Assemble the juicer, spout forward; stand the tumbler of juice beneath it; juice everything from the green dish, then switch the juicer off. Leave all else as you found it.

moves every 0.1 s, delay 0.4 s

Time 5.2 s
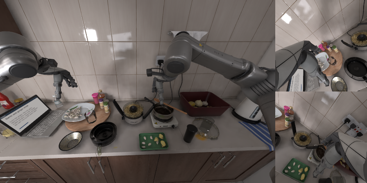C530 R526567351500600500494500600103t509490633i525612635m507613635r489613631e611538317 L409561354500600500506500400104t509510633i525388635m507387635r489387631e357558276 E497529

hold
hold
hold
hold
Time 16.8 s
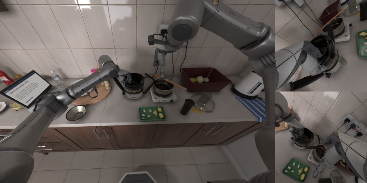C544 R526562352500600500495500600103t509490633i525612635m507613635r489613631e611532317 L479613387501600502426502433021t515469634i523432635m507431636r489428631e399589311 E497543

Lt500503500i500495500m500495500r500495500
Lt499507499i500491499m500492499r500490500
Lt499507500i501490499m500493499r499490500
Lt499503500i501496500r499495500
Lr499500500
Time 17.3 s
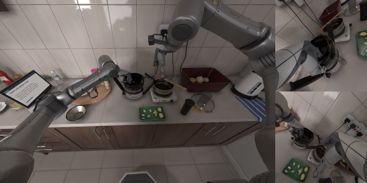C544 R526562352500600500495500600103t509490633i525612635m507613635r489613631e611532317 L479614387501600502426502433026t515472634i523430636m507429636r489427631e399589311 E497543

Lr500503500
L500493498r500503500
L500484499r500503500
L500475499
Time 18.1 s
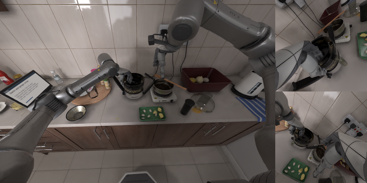C544 R526562352500600500495500600103t509490633i525612635m507613635r489613631e611532317 L479610387501600502426502432040t514478634i524421635m507421635r488420631e399587312 E497543

hold
hold
hold
Lt500501501i501496500
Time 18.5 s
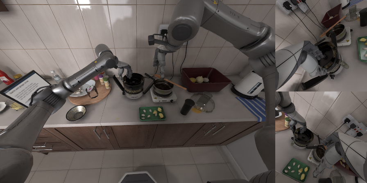C544 R526562352500600500495500600103t509490633i525612635m507613635r489613631e611532317 L479598387501600502426502432040t514478634i524421635m507421635r488421631e399581314 E497543

Lt497515502i501479498m500489500r500495500
Lt494537497i501459491m500471496r500484500
Lt493551485i500448480m500449485r500456490
Lt495544480i499464483m499455482r500449482
Lt498524484i499478486m499468482r500458478
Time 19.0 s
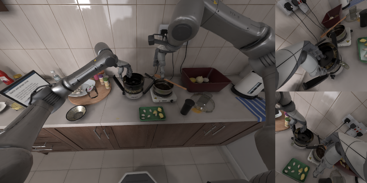C544 R526562352500600500495500600103t509490633i525612635m507613635r489613631e611532317 L479597387501600502426502432043t514479634i525418635m507420635r488420631e399580315 E497543

Lt499510491i500491493
Lm500494495
hold
L493499496i500502501m500502501r500503504
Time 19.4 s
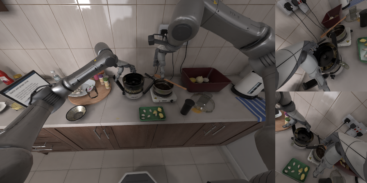C544 R526562352500600500495500600103t509490633i525612635m507613635r489613631e611532317 L479597387501600502426502433104t506533621i525364617m506367620r488370619e399580315 E497543

L480500490t499492506i500506504m500504502
L467503483500501500500t500500499i500502502m500501502r500501501
L457507477t500499501i500501501m500500501r500501501
L452509474500502500500t498487507i500508505m500505503
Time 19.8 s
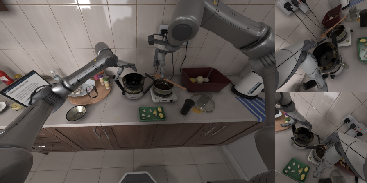C544 R526562352500600500495500600103t509490633i525612635m507613635r489613631e611532317 L479597387501600502426502433104t506539615i525357612m506357612r488357608e399580315 E497543

L450511473t500500499i500501501m500502502
L450513472499502500500t500504497
L451514472499502500500
L452514472499502500500
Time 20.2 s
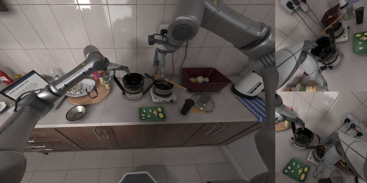C544 R526562352500600500495500600103t509490633i525612635m507613635r489613631e612532317 L464600380501600502425502433104t506536617i525361615m506359615r488360612e388582307 E497543

L453514472
L452516472499502500500
L452517473
L453517473499502500500
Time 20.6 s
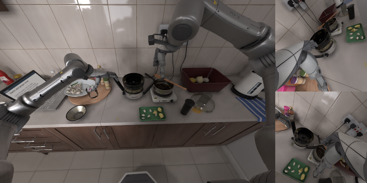C544 R526562352500600500495500600103t509490633i525612635m507613635r489613631e612532317 L444605369501600502424502436104t506537616i525362616m506361616r488360612e372584291 E497543

L454518473
L455519473499502501500
L456520472
L457522473500502500500
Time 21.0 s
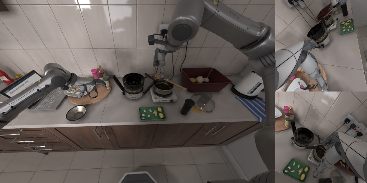C544 R526562352500600500495500600103t509490633i525612635m507613635r489613631e612532317 L424612357502600502422502438104t506537616i525362616m506361616r488360612e359583272 E497543

L459526474
L466527478
L477525485499501501500
L489518492
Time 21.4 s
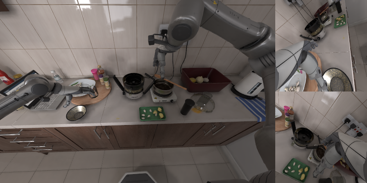C544 R526562352500600500495500600103t509490633i525612635m507613635r489613631e612533318 L404621346501600502420502440104t506537616i525362616m506361616r488360612e351579253 E497543

L497508496
L501501498
hold
hold
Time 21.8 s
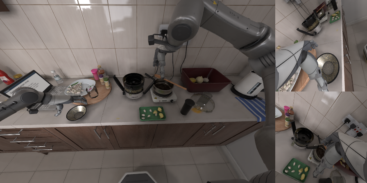C544 R526562352500600500495500600103t509490633i525612635m507613635r489613631e612533318 L392632339502600502419503441104t506537616i525362616m506361616r488360612e348578241 E497543

hold
hold
L502498499
hold
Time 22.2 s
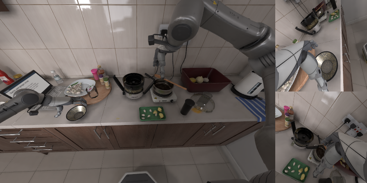C544 R526562352500600500495500600103t509490633i525612635m507613635r489613631e612533318 L391633338501600501419502441104t506537616i525362616m506361616r488360612e348578240 E497543

hold
hold
L501509500
L501520502500501500500
L502524501
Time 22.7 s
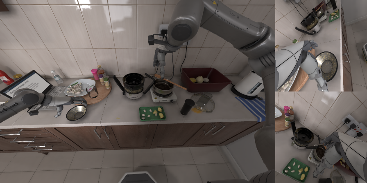C544 R526562352500600500495500600103t509490633i525612635m507613635r489613631e612533318 L391633338501600501419502441104t506537616i525362616m506361616r488360612e348578240 E497543

L502521500
L501512499
hold
L501499498
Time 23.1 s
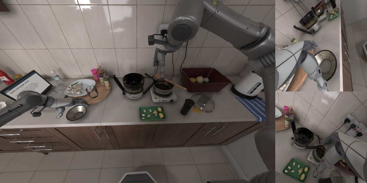C544 R526562352500600500495500600103t509490633i525612635m507613635r489613631e612533318 L391639339502600501419502442104t506537616i525362616m506361616r488360612e349581241 E497543

Lt500499501i500501501m500502502r500503502
L501499499t501495503i500504504m500505505r500506505
Li500504504m500505505
Lt500496503i500505504m500506504r500505504
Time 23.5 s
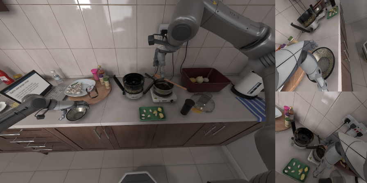C544 R526562352500600500495500600103t509490633i525612635m507613635r489613631e612533318 L392643339502600501419502442104t506537616i525362616m506361616r488360612e350585241 E497543

Lt500496505i500505504m500506504r500505504
Lt500496505i500504504m500506504r500505504
Lt500495505i500504504m500504504r500505504
Lt500496503i500505504m500505504r500505504
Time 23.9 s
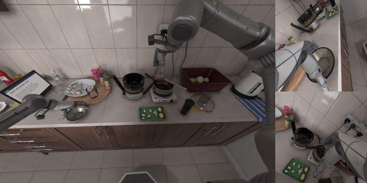C544 R526562352500600500495500600103t509490633i525612635m507613635r489613631e612533318 L392644339501600501419502442104t506533619i525366619m506366621r488366617e350585241 E497543

Lt500497501i500506504m500505504r500505504
Lt500498500i500506504m500506504r500505503
Lt500498500i500505504m500506504r500505503
Lt501496501i500505503m500506503r500505503
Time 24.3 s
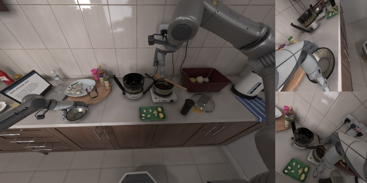C544 R526562352500600500495500600103t509490633i525612635m507613635r489613631e612533318 L392643339501600501419502442104t507527625i525371625m506372626r489372622e350585241 E497543

Lt501495501i500506503m500506503r500504503
Lt501496502i500506504m500506503r500504503
Lt500499500i500501500m501500500r500505503
Lt499493502i499505501m500502499
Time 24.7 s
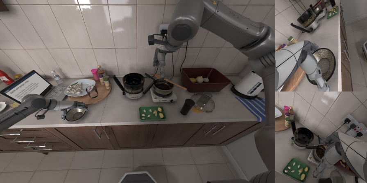C544 R526562352500600500495500600103t509490633i525612635m507613635r489613631e612533318 L392643339501600501419502442104t507524626i525378630m506379631r489379627e350585241 E497543

Lt500484505i499510502m500504500
Lt499480506i499512503m500506501r500505501
Lt499481505m500507501r500507502
Lt499482504
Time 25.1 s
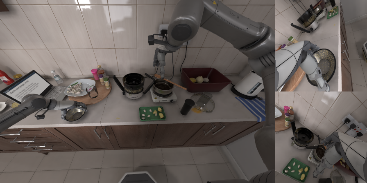C544 R526562352500600500495500600103t509490633i525612635m507613635r489613631e612533318 L392643339502600501419502442104t507522627i525381631m506383633r489383630e350585241 E497543

Lt499482504r501506501
Lt499483504
Lt498483504m501507501
L502498500t498483504r501505501
L506488502t498483503
L511475505501500499500t498483503
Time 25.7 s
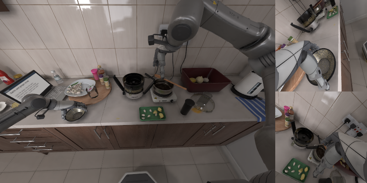C544 R526562352500600500495500600103t509490633i525612635m507613635r489613631e612533318 L391643339501600501419501442104t508518629i525382631m506383632r488383629e350585241 E497543

L521465511t498484503
L531462517t498485503i498513504m500508502
L538463521t498485503
L540465522t498485503
L541467522t497486503
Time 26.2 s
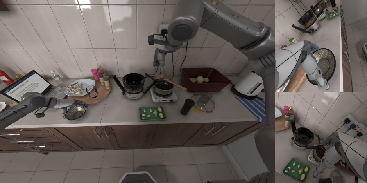C544 R526562352500600500495500600103t509490633i525612635m507613635r489613631e612533318 L394639340502600501419502442104t508517629i526381631m506382632r489382629e350583242 E497543

L541468522t497486503m501509501
L542470523t497486503
L543471523t497485503
L544473523t497485503
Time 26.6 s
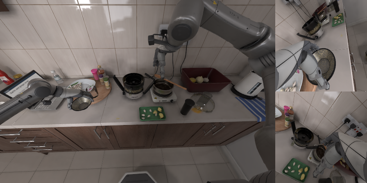C544 R526562352500600500495500600103t509490633i525612635m507613635r489613631e612533318 L408624348502600501419502442104t508517629i526381631m506382632r489382629e352582255 E497543

L544474524t497485503
L545475524t497486503
L545476524t497486503
L545478524t497486503
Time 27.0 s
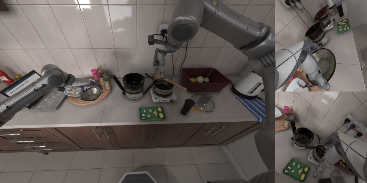C544 R526562352500600500495500600103t509490633i525612635m507613635r489613631e612532318 L425612359502600501419502442104t508518629i526381631m506383632r489382629e359582272 E497543

L545479525t497486503
L546480525t497486503
L547481525t497486503i497513504
L547483525t497486503
